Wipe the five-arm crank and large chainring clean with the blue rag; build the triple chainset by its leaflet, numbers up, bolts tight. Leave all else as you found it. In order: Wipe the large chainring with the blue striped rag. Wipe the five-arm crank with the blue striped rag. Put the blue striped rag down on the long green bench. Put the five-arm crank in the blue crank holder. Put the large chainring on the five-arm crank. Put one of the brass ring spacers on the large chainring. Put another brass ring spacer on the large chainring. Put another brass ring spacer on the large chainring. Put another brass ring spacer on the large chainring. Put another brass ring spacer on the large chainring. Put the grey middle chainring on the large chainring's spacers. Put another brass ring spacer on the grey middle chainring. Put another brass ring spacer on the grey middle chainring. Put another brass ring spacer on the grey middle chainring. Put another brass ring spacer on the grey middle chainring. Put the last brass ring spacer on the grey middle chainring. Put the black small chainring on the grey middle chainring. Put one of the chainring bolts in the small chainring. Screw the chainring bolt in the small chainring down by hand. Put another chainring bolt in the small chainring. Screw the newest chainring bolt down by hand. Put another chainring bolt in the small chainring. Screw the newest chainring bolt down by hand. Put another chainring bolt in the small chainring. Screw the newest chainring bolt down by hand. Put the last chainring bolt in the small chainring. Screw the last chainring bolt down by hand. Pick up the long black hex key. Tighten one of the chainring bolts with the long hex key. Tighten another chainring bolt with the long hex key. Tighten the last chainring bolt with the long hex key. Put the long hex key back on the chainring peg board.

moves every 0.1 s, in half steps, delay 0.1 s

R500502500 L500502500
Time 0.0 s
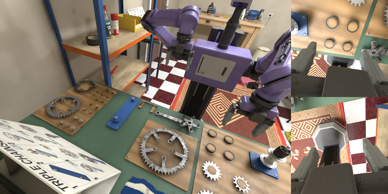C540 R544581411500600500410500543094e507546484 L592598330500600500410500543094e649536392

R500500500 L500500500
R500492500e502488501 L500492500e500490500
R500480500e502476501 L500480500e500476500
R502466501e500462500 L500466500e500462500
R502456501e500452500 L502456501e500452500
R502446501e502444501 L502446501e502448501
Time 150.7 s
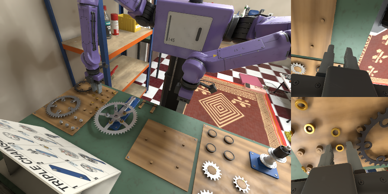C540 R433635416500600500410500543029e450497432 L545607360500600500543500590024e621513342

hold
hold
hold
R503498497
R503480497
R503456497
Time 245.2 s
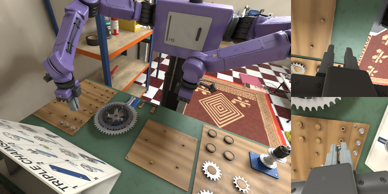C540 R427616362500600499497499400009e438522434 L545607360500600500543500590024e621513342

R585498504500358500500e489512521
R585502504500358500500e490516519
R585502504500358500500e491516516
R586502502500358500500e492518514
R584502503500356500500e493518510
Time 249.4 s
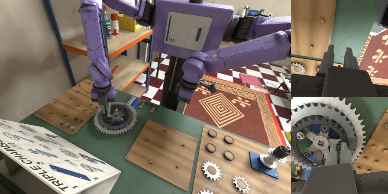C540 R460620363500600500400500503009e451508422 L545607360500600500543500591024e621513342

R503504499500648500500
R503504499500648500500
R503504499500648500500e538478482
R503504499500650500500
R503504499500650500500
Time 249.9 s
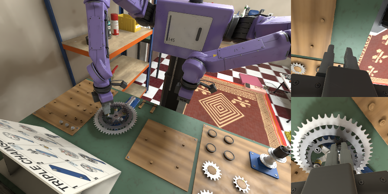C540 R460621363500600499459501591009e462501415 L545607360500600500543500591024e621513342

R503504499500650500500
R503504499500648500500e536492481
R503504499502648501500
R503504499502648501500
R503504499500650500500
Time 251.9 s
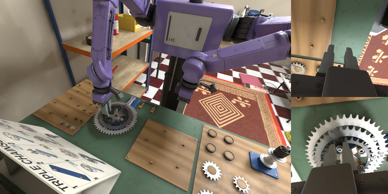C540 R460621363500600500524500597015e472498410 L545607360500600500543500590024e621513342

R503500499500350500500
R503500499500352500500
R503502499500352500500e425532544
R503502499500352500500
R501502498500352500500
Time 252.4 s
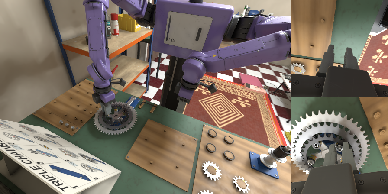C540 R460621363500600500423500564015e460501416 L545607360500600500543500590024e621513342

R501502498500352500500e437540545
R501502498500352500500
R503502499500352500500e444546544
R503502499500350500500
R503502499500350500500
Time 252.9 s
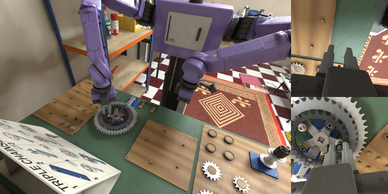C540 R460621363500600500409500459015e449509422 L545607360500600500543500591024e621513342

R501502498500350500500e460542537
R503502499500352500500
R502502501500352500500e465542537
R503500499500352500500
R503502499500350500500
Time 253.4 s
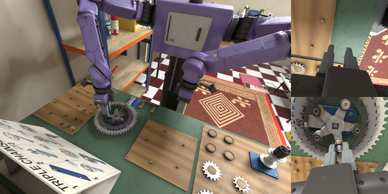C540 R460621363500600501497501400015e443517427 L545607360500600500543500590024e621513342

R503502499500350500500e473540532
R501502498498350499500
R500502500498352499500
R500502500498352499500
R503502499500350500500e482532527
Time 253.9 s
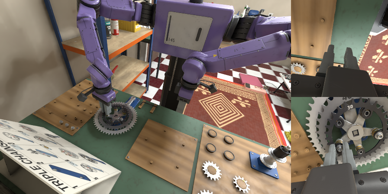C540 R460621363500600500588500453015e440524431 L545607360500600500543500590024e621513342

R503500499500350500500
R503502497500366500485
R503502499500450500500
R503502499500546500500e494498515
R503502499500618500500
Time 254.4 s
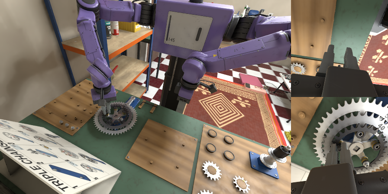C540 R460621363500600500594500533009e438528432 L545607360500600500543500591024e621513342

R503502499500644500500e496488509
R503502499500650500500
R503502499500650500500
R503502499502650501500e504476502
R503502499502650501500
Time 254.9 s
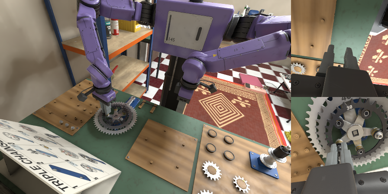C540 R460621363500600500575499434009e440524431 L545607360500600500543500590024e620513342

R503502499502650501500e503480503
R503502499500650500500
R503502499500648500500
R503502499502648501500e510472496
R503502499502650501500
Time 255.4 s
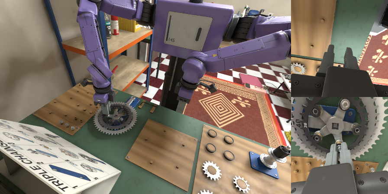C540 R460621363501600500474500403009e443517427 L545607360500600500543500590024e621513342

R503502499502650501500
R503502499500650500500e516470494
R503502499500648500500
R503502499500650500500
R503502499500650500500
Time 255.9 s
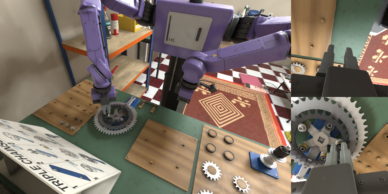C540 R460621363500600500402500481009e449510423 L545607360500600500543500590024e621513342

R503502499500650500500e530470485
R503502499500648500500
R501502498500648500500
R501502498500648500500
R501502498502650501500e538480482
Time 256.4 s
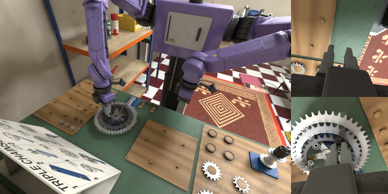C540 R460621363500600499440501580009e459502416 L545607360500600500543500591024e621513342

R501502498502650501500
R501502498502650501500
R501502498500648500500
R501502498499648502500e538492483
R501502498499648502500
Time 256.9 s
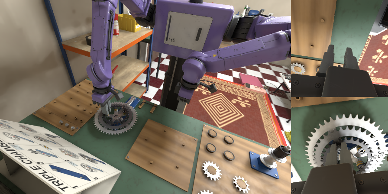C540 R460621363501600500546500589009e472498410 L545607360500600500543500590024e621513342

R501502498501648503500
R501502498502640501500
R501502498501600503500
R501502498499552502500
hold
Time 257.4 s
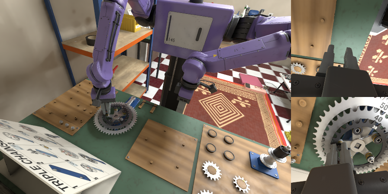C540 R460621363500600500599500513009e483497405 L545607360500600500543500590024e621513342

hold
hold
R501502498500450500510
R501502498500400500506
R501502498500360500500
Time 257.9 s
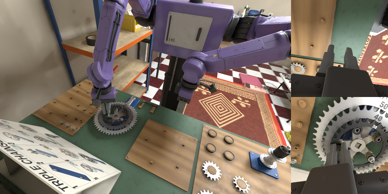C540 R460621363500600500597500523019e484497405 L545607360500600500543500590024e621513342

R503502499500352500500
R503500499500350500500e425508533
R503500499500350500500
R503500499500350500500
R503502499500352500500e421520538
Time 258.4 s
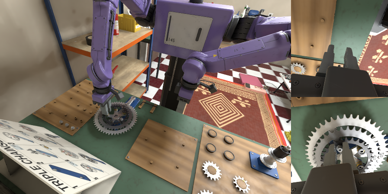C540 R460621363500600500523500597015e473498410 L545607360500600500543500591024e621513342

R503502499500352500500
R501502498500352500500
R501502498500352500500e427532543
R503502499500352500500
R503502499500352500500e430540546
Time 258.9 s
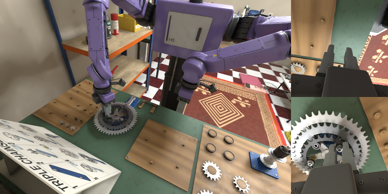C540 R460621363500600500423500564015e460502416 L545607360500600500543500591024e621513342

R503502499500352500500
R501500498500352500500
R501500498500352500500e445544542
R503502499500350500500
R503502499500350500500
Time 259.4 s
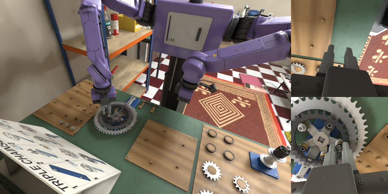C540 R460621363501600500409501459015e450509422 L545607360500600500543500590024e621513342

R502502501500350500500e459540539
R502502501500352500500
R503502499500352500500e465542537
R501502498498352499500
R501502498498350499500
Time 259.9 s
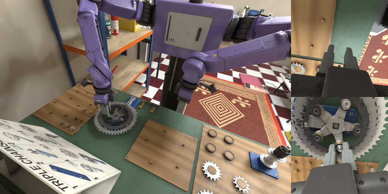C540 R460621363500600501497501400015e443517427 L545607360500600500543500590024e621513342

R501502498500350500500e473538532
R503502499500350500500
R503502499500350500500
R503502499500352500500e480530531
R503502499498350499500
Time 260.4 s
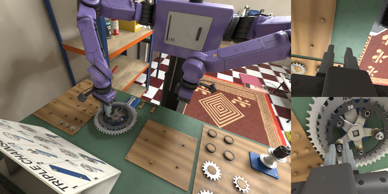C540 R460621363500600501589500453015e440524430 L545607360500600500543500590024e621513342

R503502499500350500500
R503500499500366500485e483526530
R503500499500450500500
R503502499500546500500
R503502499500620500500e496488509
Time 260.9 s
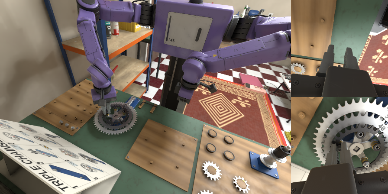C540 R460621363500600500594500534009e438529432 L545607360500600500543500590024e621513342

R503502499500644500500
R503502499500650500500
R503502499500650500500e500480504
R503502499500650500500
R503502499500650500500
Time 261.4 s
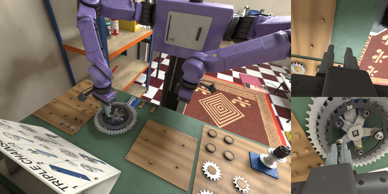C540 R460621363500600500575500434009e440524430 L545607360500600500543500590024e621513342

R503502499500648500500e504478500
R503502499502650501500
R503502499502648501500
R503502499502650501500e510472496
R503502499500650500500
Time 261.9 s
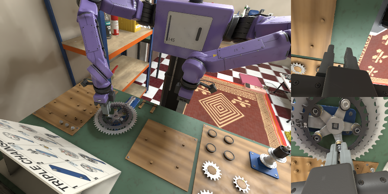C540 R460621363500600500474500403009e443517427 L545607360500600500543500590024e621513342

R503502499500650500500
R503502499500650500500e518468493
R503502499500650500500
R503502499500648500500
R503502499500648500500e528470486
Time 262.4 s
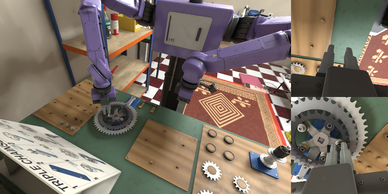C540 R460621363500600500402500481009e449510423 L545607360500600500543500591024e621513342

R503502499500648500500
R503502499500650500500
R501502498500650500500e536474481
R501502498502650501500
R501502498502648501500
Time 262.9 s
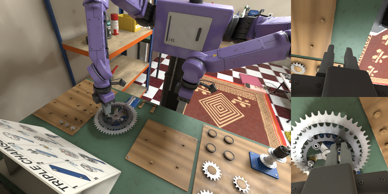C540 R460621363500600499440501580009e460502416 L545607360500600500543500590024e621513342

R501502498502648501500e538484482
R501502498500648500500
R501502498499650502500
R501502498499648502500
R501502498501648503500e538496483
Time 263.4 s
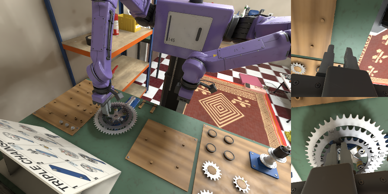C540 R460621363501600500546500589009e471498410 L545607360500600500543500591024e621513342

R501502498502648501500
R501502498500640500500
R501502498499600502500
hold
hold
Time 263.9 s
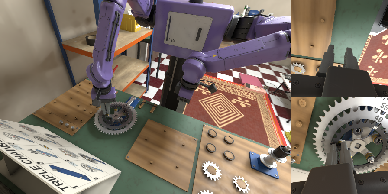C540 R460621363500600500599500513009e482497406 L545607360500600500543500590024e621513342

R501502498500502500500
hold
hold
R501502498500450500510
R501502498502400501506
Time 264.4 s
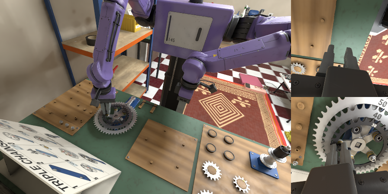C540 R460621363500600500599500510009e484497405 L545607360500600500543500590024e621513342

R503502499500362500500e430504527
R503502499500352500500
R503500499500352500500e422508534
R503500499500350500500
R503500499500352500500
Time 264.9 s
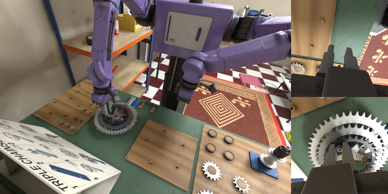C540 R460621363500600500545500590015e475498409 L545607360500600500543500590024e621513342

R501502498500352500500e423522539
R501502498500352500500
R501502498500350500500
R503502499500350500500e425534544
R503502499500352500500
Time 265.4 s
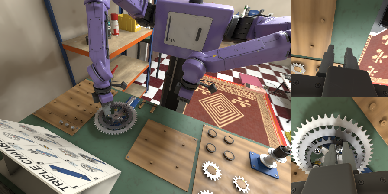C540 R460621363500600500439500579015e462501415 L545607360500600500543500590024e621513342

R503502499500352500500
R501502498500352500500e438542543
R503502499500352500500
R503502499500352500500
R503502499500352500500e452544541
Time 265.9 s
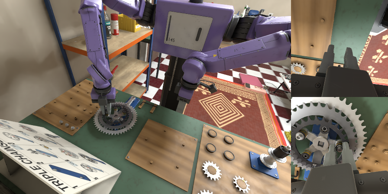C540 R460621363500600500402500480015e451509421 L545607360500600500543500590024e621513342

R502502501500350500500
R501502498500350500500
R501502498500350500500e463544536
R503502499500352500500
R503502499500352500500
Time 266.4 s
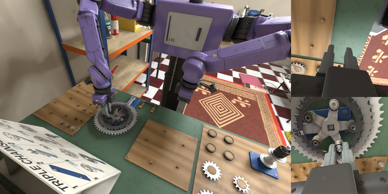C540 R460621363500600500475500403015e444516426 L545607360500600500543500590024e621513342

R503502499500350500500e473536534
R503502499500350500500
R502502501500350500500
R503500499500352500500e478534532
R501500498500350500500
